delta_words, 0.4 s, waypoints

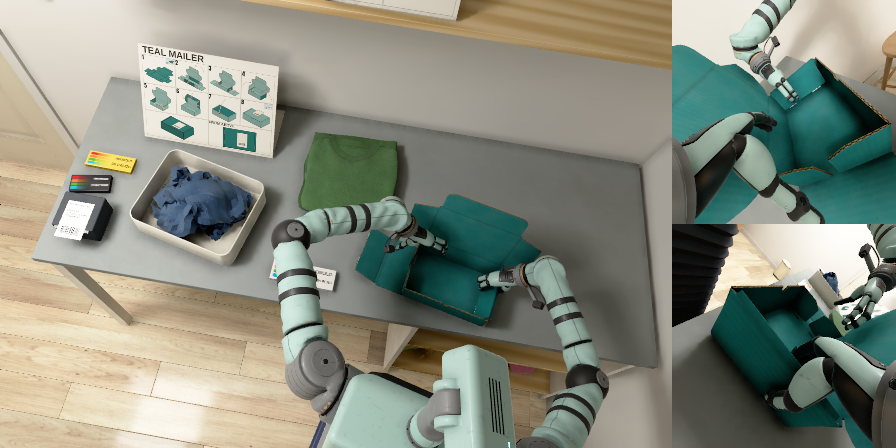R 517 1462 501, 0 100 0, -97 0 24, 27, tips 13 19 104, 17 60 106, 3 58 106. L 307 1396 589, 4 100 -5, -100 4 8, 81, tips 13 25 94, 18 -104 94, 4 -105 96. Base. Camera 1496, 5 90 43, 100 -5 0

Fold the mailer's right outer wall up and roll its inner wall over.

R right 0 close 2t500501500i500499500m500500500 L right 2 up 1 away 8 tipaway 3 cw 7 tipleft 2 close 1t500500500m500500500 B500500500
